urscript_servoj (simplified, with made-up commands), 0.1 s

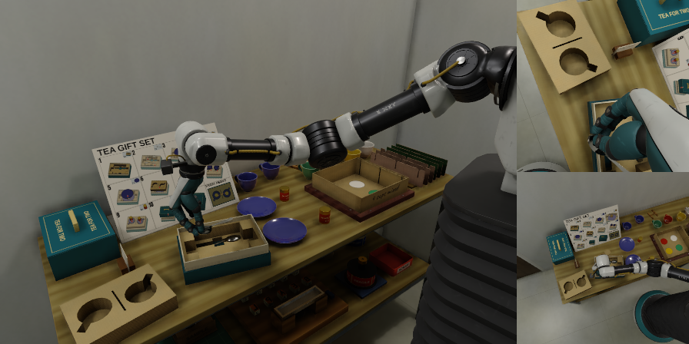R joints 30 48 65 39 -94 48, 436 -581 174, -14 49 -86, 38 -77 -51, 0, tips 15 41 125, 23 52 126, 7 54 125, -10 43 56, -22 42 51. Torso joints 437. Base. Camera 827 53 673, -62 -66 -43, -72 70 -3
servoj([0.5283, 0.8309, 1.1401, 0.6807, -1.6443, 0.8382])
rq_move(255)
set_thumb([0.015, 0.041, 0.125])
set_index([0.023, 0.052, 0.126])
set_middle([0.007, 0.054, 0.125])
set_ring([-0.010, 0.043, 0.056])
set_little([-0.022, 0.042, 0.051])
set_torso([0.437])
set_base([0.000, 0.000, 0.0000])

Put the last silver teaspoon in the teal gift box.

servoj([0.4183, 0.8801, 1.1880, 0.7413, -1.5729, 1.0260])
set_thumb([0.018, 0.058, 0.117])
set_index([0.021, 0.043, 0.122])
set_middle([0.006, 0.046, 0.121])
set_ring([-0.011, 0.043, 0.056])
set_little([-0.021, 0.041, 0.051])
